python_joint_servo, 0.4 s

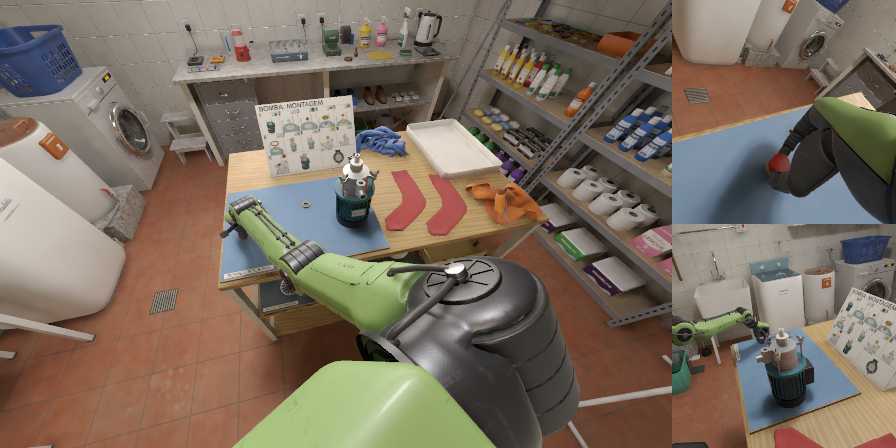R joints 43 -6 42 -49 -7, 704 -79 35, 0 0 -100, 99 17 0, 10, tips 15 28 124, 16 63 126, 6 44 68, -10 40 59. Torso joints 784. Base. Head -38 52. Camera 109 -47 712, 48 -38 -79, -62 -79 0
arm.servo_j([0.758, -0.103, 0.732, -0.849, -0.125])
arm.gripper.move(0.010)
arm.move_thumb(0.015, 0.028, 0.124)
arm.move_index(0.016, 0.063, 0.126)
arm.move_middle(0.006, 0.044, 0.068)
arm.move_ring(-0.010, 0.040, 0.059)
torso.move(0.784)
base.move(0.000, 0.000, 0.000)
head.move(-0.666, 0.906)

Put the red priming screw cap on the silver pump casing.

arm.servo_j([0.761, -0.102, 0.720, -0.839, -0.125])
arm.gripper.move(0.000)
arm.move_thumb(0.016, 0.037, 0.122)
arm.move_index(0.017, 0.055, 0.123)
arm.move_middle(0.006, 0.044, 0.064)
arm.move_ring(-0.010, 0.041, 0.057)
torso.move(0.811)
